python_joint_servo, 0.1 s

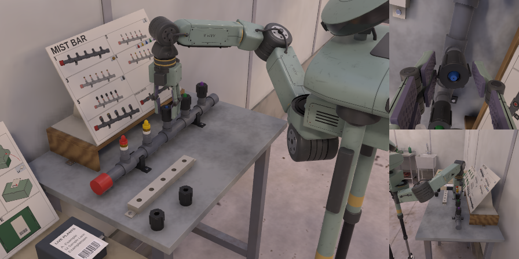R joints 50 113 -72 104 -63 101 137, 663 63 126, 0 0 -100, 97 23 0, 46. Torso joints 577. Base. Camera -69 1019 798, 47 -71 -53, -83 -55 0
arm.servo_j([0.867, 1.974, -1.248, 1.810, -1.093, 1.760, 2.398])
arm.gripper.move(0.046)
torso.move(0.577)
base.move(0.000, 0.000, 0.000)

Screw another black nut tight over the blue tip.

arm.servo_j([0.840, 1.906, -1.202, 1.808, -1.142, 1.825, 1.933])
